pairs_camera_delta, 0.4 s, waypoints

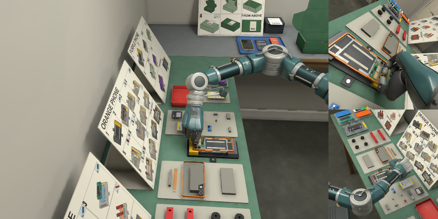R 117 119 1203, -5 81 58, -8 58 -81, 1, tips 17 34 107, 18 56 108, 7 45 62, -10 42 56, -22 42 51. Base. Camera 833, -2 -81 -59

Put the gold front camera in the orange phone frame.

position x=-2 y=+4 z=+3 rotation rx=+0.1 ry=+0.6 rz=-0.8 grip=-1 thumb thumb_x=+1 thumb_y=+8 thumb_z=-5 index index_x=+1 index_y=-7 index_z=-4 middle middle_x=+0 middle_y=+0 middle_z=+0 ring ring_x=+0 ring_y=+0 ring_z=+0 little little_x=+0 little_y=+0 little_z=+0 | base forward=+0 left=+0 turn_left=+0.0
